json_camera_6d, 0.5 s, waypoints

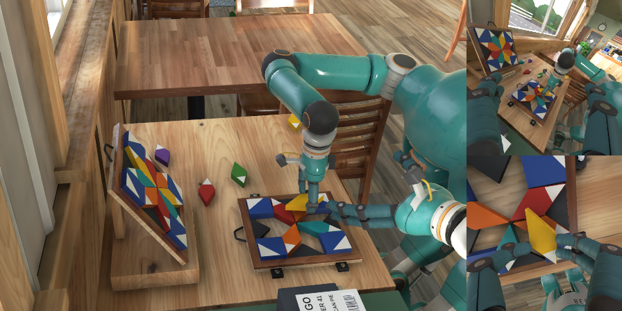R 173 103 1215, -2 77 64, 1 -64 77, 33, tips 0 -27 130, 12 24 131, -12 24 131. L 222 47 851, -50 -29 82, 77 -58 26, 126, tips 0 75 145, 12 -74 147, -12 -74 147. Base. Camera 801, 1 -84 -55
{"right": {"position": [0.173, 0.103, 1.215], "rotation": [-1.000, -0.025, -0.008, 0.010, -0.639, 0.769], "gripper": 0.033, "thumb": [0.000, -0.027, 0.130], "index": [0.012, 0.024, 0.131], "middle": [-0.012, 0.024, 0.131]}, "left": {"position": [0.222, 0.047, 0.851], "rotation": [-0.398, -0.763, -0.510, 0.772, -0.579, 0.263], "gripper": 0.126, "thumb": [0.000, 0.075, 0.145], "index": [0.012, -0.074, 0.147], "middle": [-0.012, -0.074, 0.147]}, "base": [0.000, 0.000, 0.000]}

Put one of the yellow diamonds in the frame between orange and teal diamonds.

{"right": {"position": [0.198, 0.117, 1.197], "rotation": [-0.990, 0.070, -0.120, -0.136, -0.653, 0.745], "gripper": 0.019, "thumb": [0.000, -0.021, 0.128], "index": [0.012, 0.019, 0.129], "middle": [-0.012, 0.019, 0.129]}, "left": {"position": [0.222, 0.046, 0.852], "rotation": [-0.398, -0.762, -0.510, 0.772, -0.579, 0.263], "gripper": 0.126, "thumb": [0.000, 0.075, 0.145], "index": [0.012, -0.074, 0.147], "middle": [-0.012, -0.074, 0.147]}, "base": [0.000, 0.000, 0.000]}
